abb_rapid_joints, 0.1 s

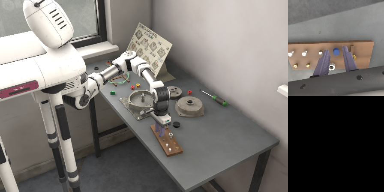R joints -21 97 85 123 81 91 78, 544 -264 45, 0 0 -100, 0 100 0, 29. Torso joints 580. Base. Camera -118 -1211 1065, 42 70 -57, 85 -52 0
MoveAbsJ [-20.9,97.0,84.6,122.5,80.9,90.9,78.1], vmax, fine, tool0;
g_MoveTo 29.2;
Set_torso [580.2];
Set_base [0.0,0.0,0.0];

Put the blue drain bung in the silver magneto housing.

MoveAbsJ [-20.9,96.3,85.9,122.9,82.3,90.0,78.0], vmax, fine, tool0;
